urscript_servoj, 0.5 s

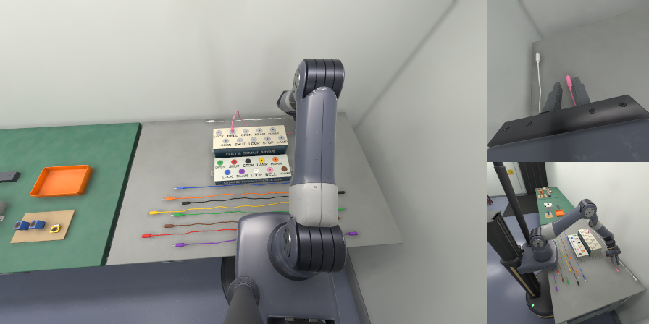R joints 1 66 67 -61 57 -58, 626 -171 55, 10 -74 -66, -99 -13 0, 26. Torso joints 531. Base. Camera 8 156 740, 49 1 -87, 3 -100 0
servoj([0.0115, 1.1605, 1.1768, -1.0713, 1.0019, -1.0083])
rq_move(195)
set_torso([0.531])
set_base([0.000, 0.000, 0.0000])

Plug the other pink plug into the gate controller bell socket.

servoj([0.0503, 1.2553, 1.1127, -1.1031, 0.9700, -0.9888])
rq_move(208)
